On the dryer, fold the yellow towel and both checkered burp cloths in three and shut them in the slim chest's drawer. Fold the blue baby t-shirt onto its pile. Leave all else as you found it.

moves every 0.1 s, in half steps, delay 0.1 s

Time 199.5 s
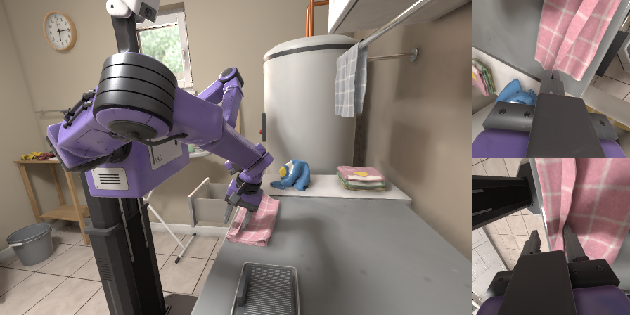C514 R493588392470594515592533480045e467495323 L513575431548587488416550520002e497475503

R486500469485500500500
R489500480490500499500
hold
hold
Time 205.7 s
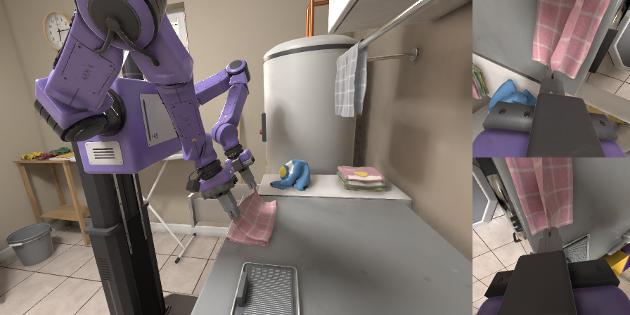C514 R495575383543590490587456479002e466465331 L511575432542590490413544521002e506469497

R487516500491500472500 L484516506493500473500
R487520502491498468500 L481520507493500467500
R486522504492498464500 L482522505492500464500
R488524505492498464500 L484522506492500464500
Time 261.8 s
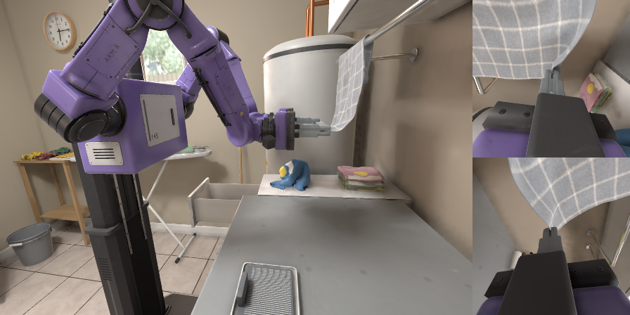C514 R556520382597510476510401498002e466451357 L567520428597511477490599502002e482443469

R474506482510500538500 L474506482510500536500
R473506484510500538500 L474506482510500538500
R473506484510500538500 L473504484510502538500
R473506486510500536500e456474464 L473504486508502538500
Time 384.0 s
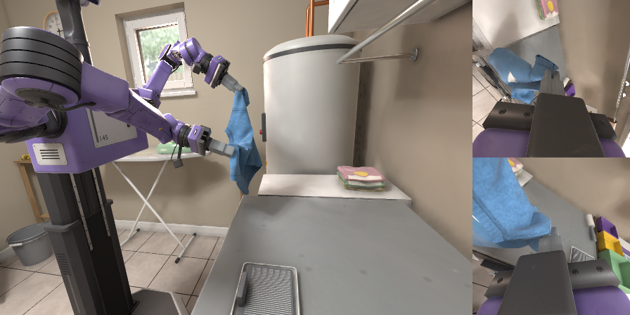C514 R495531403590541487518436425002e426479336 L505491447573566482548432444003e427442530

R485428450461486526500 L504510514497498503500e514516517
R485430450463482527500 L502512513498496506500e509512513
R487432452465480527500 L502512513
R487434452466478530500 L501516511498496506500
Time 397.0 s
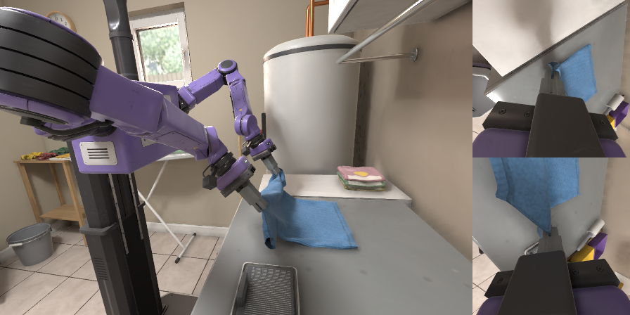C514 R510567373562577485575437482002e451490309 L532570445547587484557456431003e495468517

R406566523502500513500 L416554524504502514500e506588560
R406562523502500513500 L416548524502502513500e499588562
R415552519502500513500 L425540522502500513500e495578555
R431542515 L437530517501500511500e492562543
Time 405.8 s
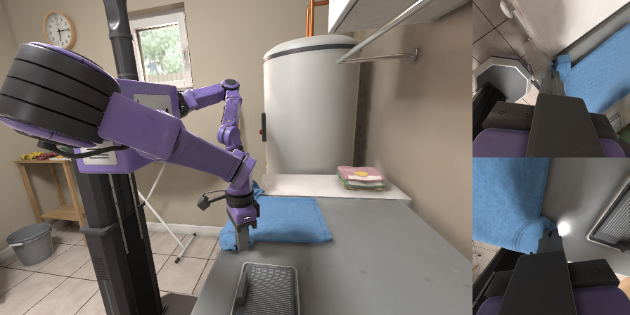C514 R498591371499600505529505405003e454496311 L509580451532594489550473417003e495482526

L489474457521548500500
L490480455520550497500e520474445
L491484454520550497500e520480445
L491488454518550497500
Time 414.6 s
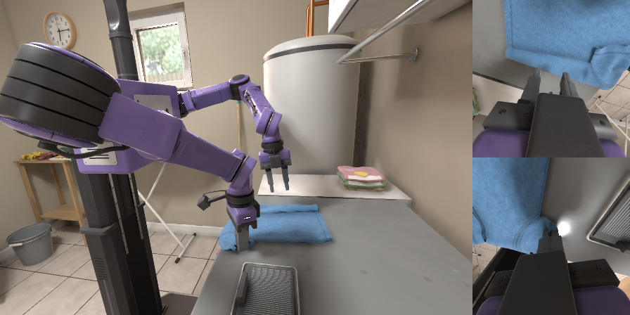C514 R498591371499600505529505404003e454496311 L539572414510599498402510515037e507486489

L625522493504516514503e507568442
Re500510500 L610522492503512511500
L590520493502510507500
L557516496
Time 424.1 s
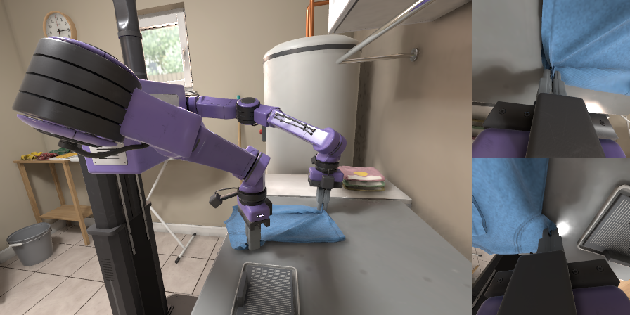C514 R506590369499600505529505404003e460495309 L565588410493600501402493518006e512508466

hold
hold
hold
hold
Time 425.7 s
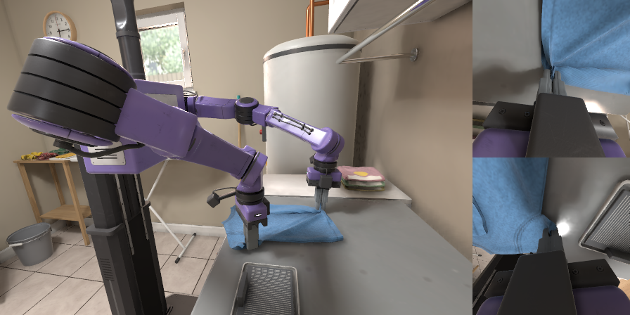C514 R504589370499600505529505404003e459495309 L564588410493600501402493518006e511508466

R501490502499502498500 L502504501
R500478506497506495500 L500504500
R499462512496512491500
R499452518497518489500 L498504499
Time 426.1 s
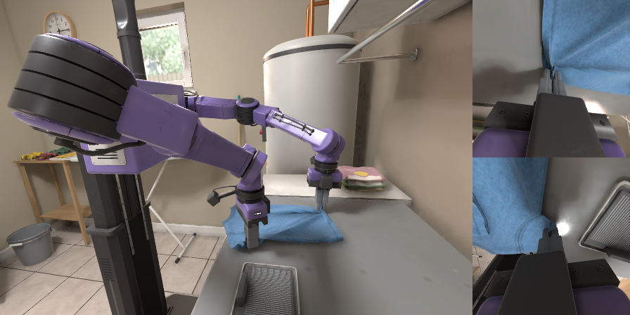C514 R504587370501600504527504404003e459494309 L564589410493600501402493518006e511508466

R503450526501526490500 L500504500
R504452537503534490500e503478505
R506456545507538492500e509480511
R508462552509540492500
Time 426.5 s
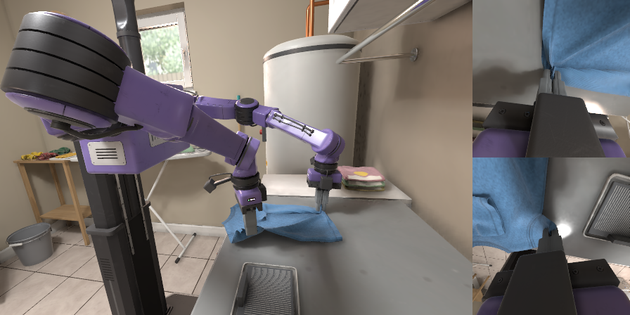C514 R505579376507600504510504401003e459490309 L564589410493600501402493518006e511509466

R510468557510542493500
R511476562512542493500
R513482564512542495500
R512486568512542495500e534494533
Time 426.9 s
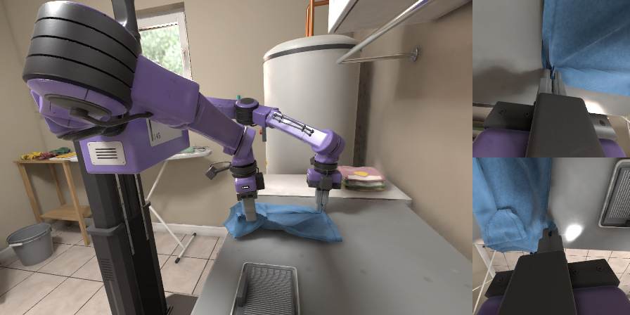C514 R506576384511599508491509401003e463487313 L564589410493600501402493518006e511509466

R512492568512542495500
R511496570512542495500
R512504568512540495500
R513512568511540497500
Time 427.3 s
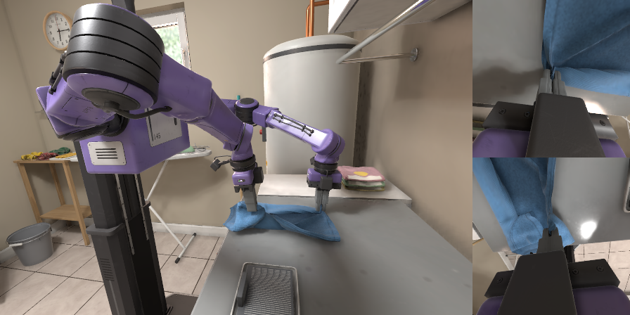C514 R508575394515598510471515406003e468486319 L564589410493600501402493518006e511509466

R512520566511538497500e540510547
R511526564511538497500e538516542
R510532559511538497500
R507536554509536498500
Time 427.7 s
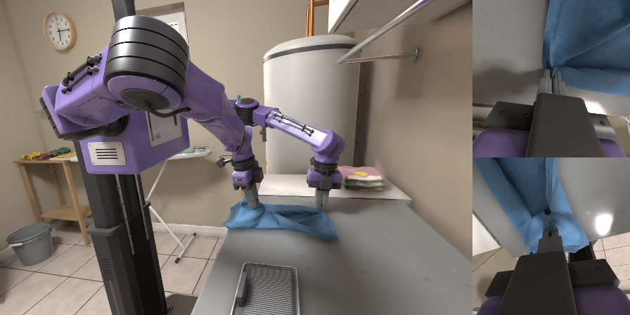C514 R510578403518597512453520414003e474487326 L564589410493600501402493518006e511509466

R506536543506532500500
R505532535504526499500
R504522522
hold
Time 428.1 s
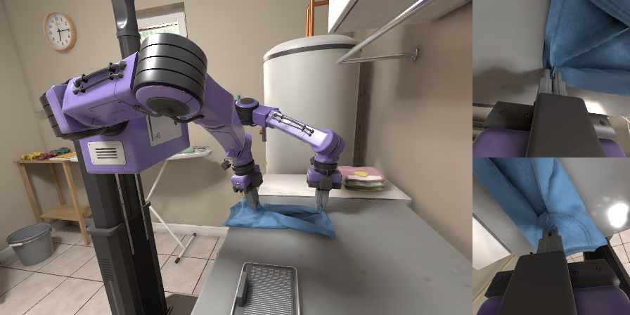C514 R511583409521597512441522423003e478490332 L564589410493600501402493518006e511509466

hold
R500500500502502501500
R500500500
hold
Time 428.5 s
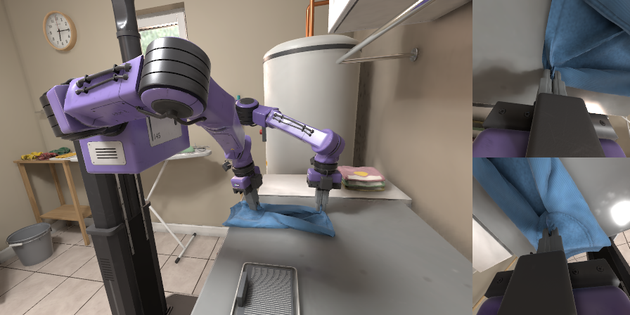C514 R511584410521597513439523424003e479490332 L564589410493600501402493518006e511509466

hold
L499502502494500500500
L499500502485498500500
L499500502475498501500
L499498502465498500500
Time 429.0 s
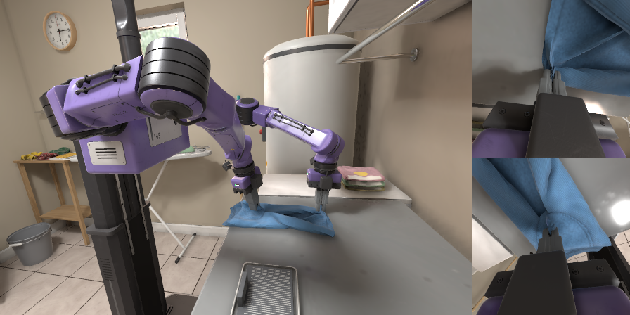C514 R511584410521597513439523424003e479490332 L564589410493600497402494518006e512508470

L499496504458498500500
L499494504454496499500
L499492504452496499500
L497494503454496499500
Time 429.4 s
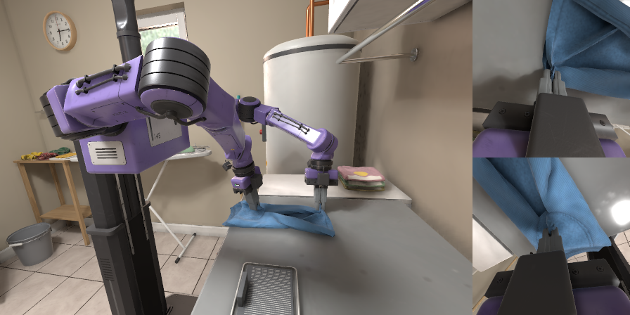C514 R511584410521597513439523424003e479490332 L564589410494596474401498517006e514507483

L498492501460498501500
L499494502466498501500e496526557
hold
hold
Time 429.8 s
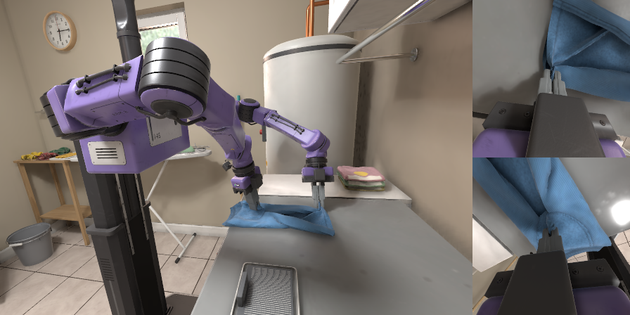C514 R511584410521597513439523424003e479490332 L564588411494590457401502516006e514510493

hold
hold
hold
R500502500498500501500
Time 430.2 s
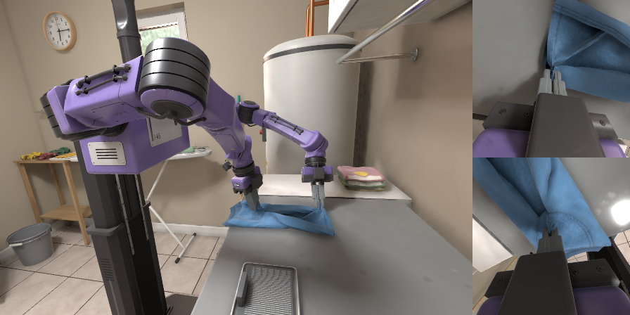C514 R511584410521597513439523424003e479490332 L564588411494589455401502516006e513511494

R500506500495500503500
R502510501490500505500
R504514501485500508500
R503514503485500508500
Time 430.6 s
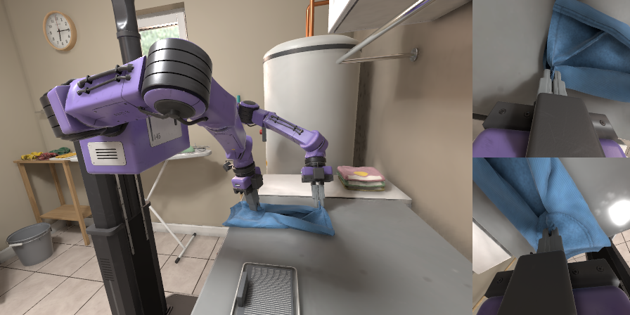C514 R511585410518598508439517423003e480490335 L564588411495589455401502516006e513511494

R503512503487500509500
hold
hold
hold
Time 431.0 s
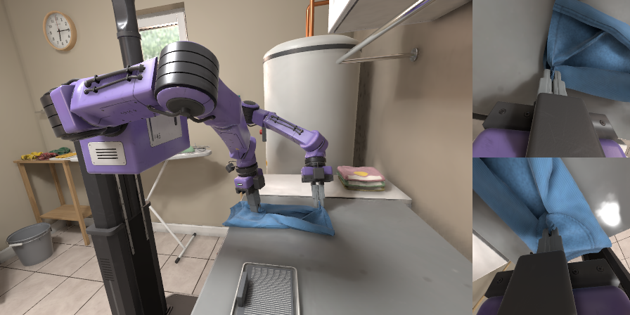C514 R511587410515599504439512422003e482490339 L564588411495589455401502516006e513511494

hold
hold
R500500500500500500510
R500500500500500500505
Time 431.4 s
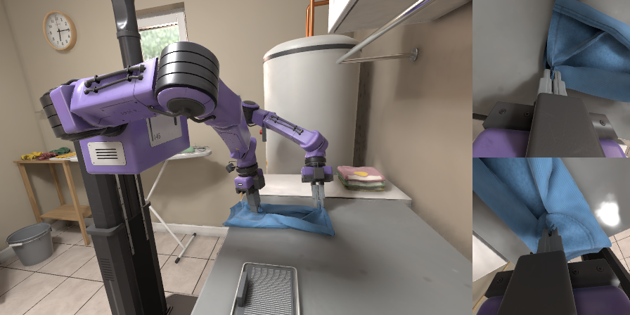C514 R511587410515599504439512422013e482490339 L564588411495589455401502516006e513511494

R500500500500500500504
hold
hold
R498498499
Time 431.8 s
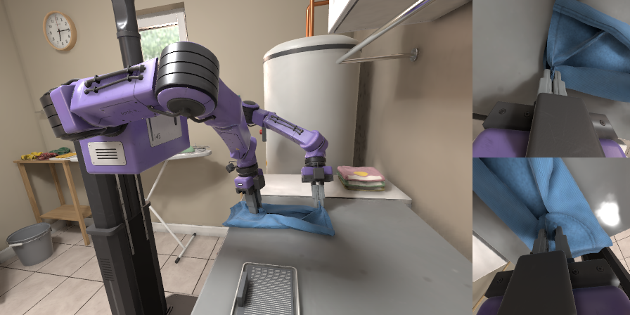C514 R511587410515599504439512422017e482490339 L564588411494589455401502516006e513511494

R500498500500500500508
R500494500500498500500
R500490500500494500500
R500476500501490498500e495494490
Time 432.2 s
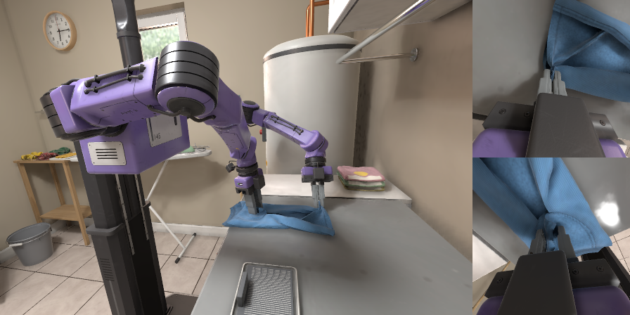C514 R511586410515599504439512421025e482490339 L564588411494589455401502516006e513511494

R501462498501484498504e490490483
R504456495499474498500
R505456491499464498500
R509462482496456499500
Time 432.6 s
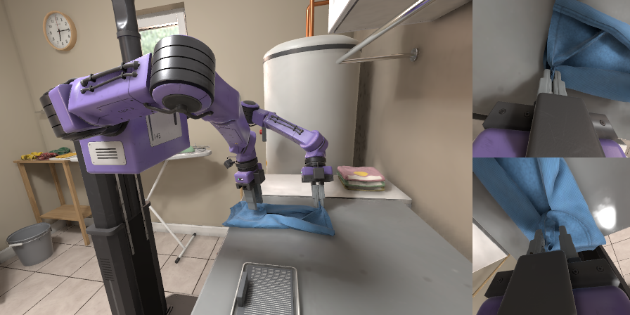C514 R512580410516599505449513415029e480488336 L564588411495589455401502516006e513511494

R514466475494452498503
R518470468494450498500e480500463
R519472462494450498500
R522476459494448498500
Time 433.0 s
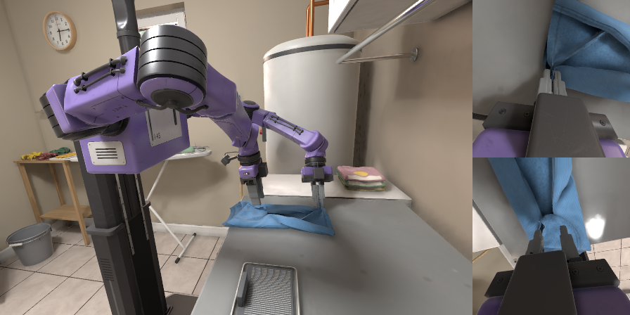C514 R514575406515599506472511405032e477487331 L564588411494589455401502516006e513511494

R524482459494448498500
R528486460494448500500
R531492463494448500504e488516478
R533494464493450502500e490516483
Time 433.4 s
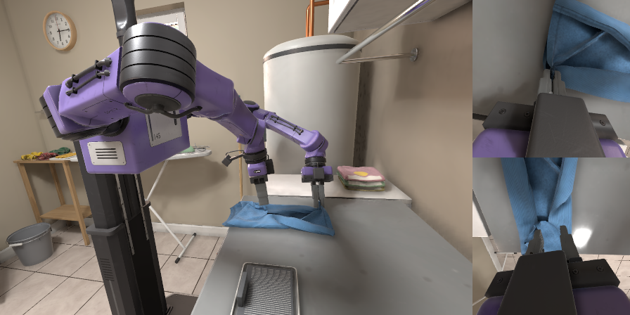C514 R518573400514599507498508400032e475488326 L564588411495589455401502516006e513511494

R538496463494450500500e492518485
R540494464494450500500e493516488
R542496462494448500506e498518493
R544496463492448500500e498518493
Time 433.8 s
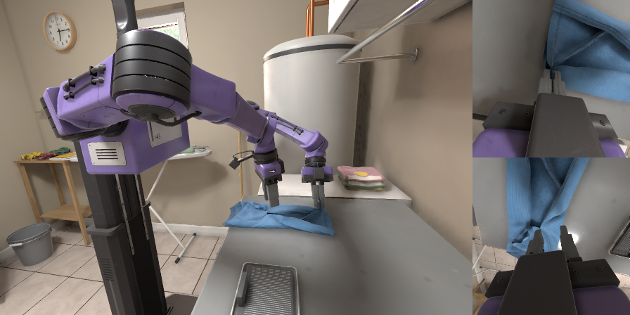C514 R525572394511599507528504404038e474491324 L564588411495589455401502516006e513511494

R547498466492448500500e504518501
R549498468492448500500e505520504
R550498471494448500500
R551498473494448500500
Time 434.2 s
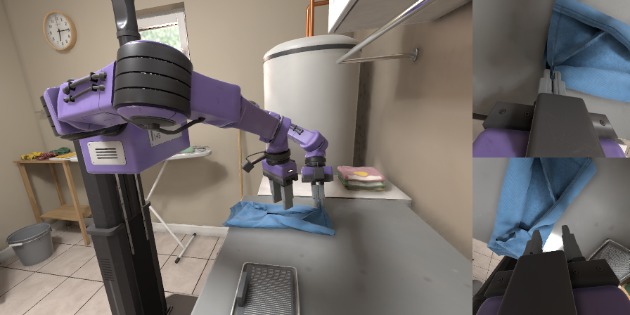C514 R531572389510599506549501413038e474493324 L564588411495589455401502516006e513511494

R550500477494450500503
R551500482493450502500
R551502483493450502500
R550506485493448504500e522526531
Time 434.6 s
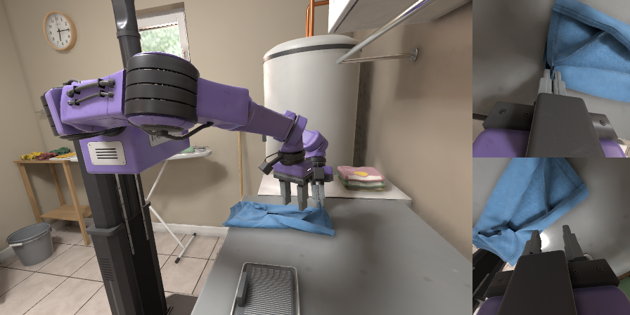C514 R539572386507600505570499429041e476496327 L564588411495589455401502516006e513511494

R552508486494448505500
R551510488494448505500
R551512488494450505500
R553514488493450504503
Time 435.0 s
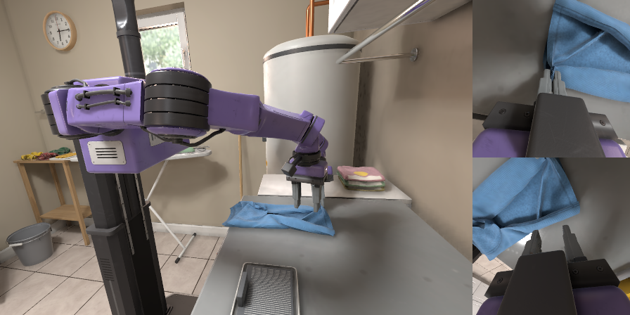C514 R548574384503600503588499453042e480500333 L564588411495589455401502516006e513511494

R553516488493450504500
R546516491494456505500
R538512492495464503500
R524508495
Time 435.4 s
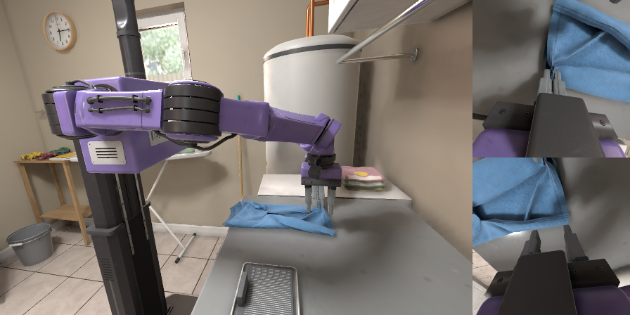C514 R554576382500600501596500472044e483503341 L564588411495589455401502516006e513511494

R511504497498488499500
hold
hold
hold
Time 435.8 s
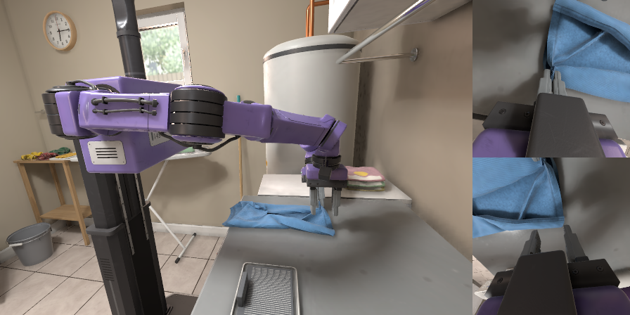C514 R555576382500600500597500477044e484504342 L564588411495589455401502516006e513511494

hold
R504510499501504502500e504516509
R509524498503506505500
R513540498504512509500
R516552496503516511500
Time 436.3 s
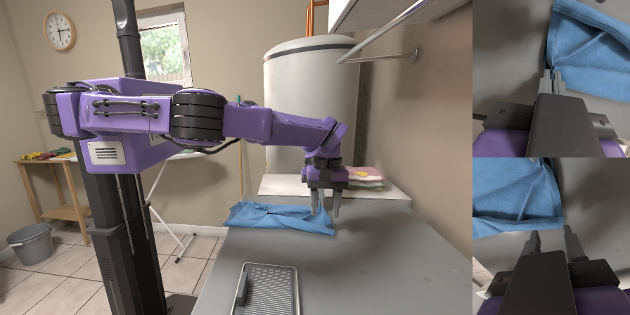C514 R557580382497600501596503474044e484506345 L564588411495589455401502516006e513511494

R513554498
R509550498500510506500
R504542499
R501538498
